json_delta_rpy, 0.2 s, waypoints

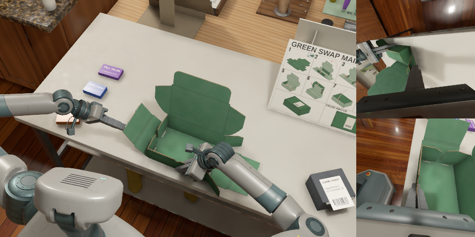R 506 56 20, -4 57 -82, 99 12 4, 3. L 512 298 94, 41 -63 -66, 2 72 -69, 0. Base. Camera -70 -306 1299, 49 31 -82, 52 -85 -1

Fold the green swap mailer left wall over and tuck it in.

{"right": {"position": {"x": -2.0, "y": -0.1, "z": -9.8}, "rotation": {"roll": -0.2, "pitch": 0.5, "yaw": 0.9}, "grip": 0.00}, "left": {"position": {"x": 23.6, "y": -36.4, "z": 28.4}, "rotation": {"roll": 1.6, "pitch": 13.1, "yaw": -4.4}}}
